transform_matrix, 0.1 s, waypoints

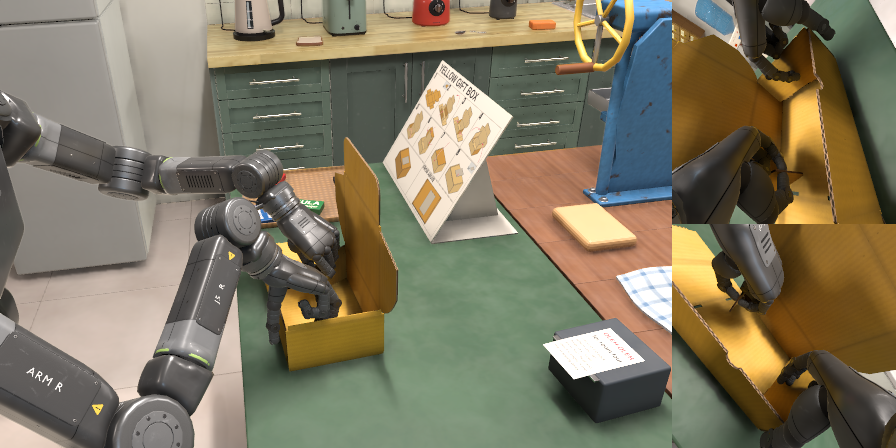R 461 -26 60, -2 -19 -98, 98 21 -6, 65, tips 15 -2 125, 24 74 125, 8 82 126, -10 40 66, -21 39 60. L 529 141 33, 26 13 -96, -49 87 -2, 0, tips 16 -38 105, 19 -52 106, 7 -46 61, -10 -43 55, -22 -42 51. Base. Camera 331 -808 688, 20 85 -49, 97 -25 -3
right matrix: -0.213 0.977 -0.016 0.461 0.961 0.206 -0.187 -0.026 -0.179 -0.055 -0.982 0.060; gripper: 0.065; thumb: 0.015 -0.002 0.125; index: 0.024 0.074 0.125; middle: 0.008 0.082 0.126; ring: -0.010 0.040 0.066; little: -0.021 0.039 0.060
left matrix: -0.834 -0.486 0.263 0.529 -0.470 0.874 0.125 0.141 -0.290 -0.019 -0.957 0.033; gripper: 0.000; thumb: 0.016 -0.038 0.105; index: 0.019 -0.052 0.106; middle: 0.007 -0.046 0.061; ring: -0.010 -0.043 0.055; little: -0.022 -0.042 0.051
base: 0.000 0.000 0.000

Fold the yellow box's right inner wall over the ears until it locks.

right matrix: -0.220 0.975 -0.028 0.459 0.959 0.211 -0.190 -0.027 -0.179 -0.068 -0.981 0.057; gripper: 0.060; thumb: 0.015 0.002 0.125; middle: 0.006 0.076 0.125; ring: -0.010 0.041 0.065
left matrix: -0.841 -0.483 0.243 0.527 -0.465 0.875 0.131 0.145 -0.276 -0.003 -0.961 0.016; gripper: 0.001; thumb: 0.021 -0.062 0.089; index: 0.024 -0.033 0.092; middle: 0.007 -0.044 0.064; ring: -0.010 -0.043 0.056; little: -0.021 -0.042 0.051
base: 0.000 0.000 0.001
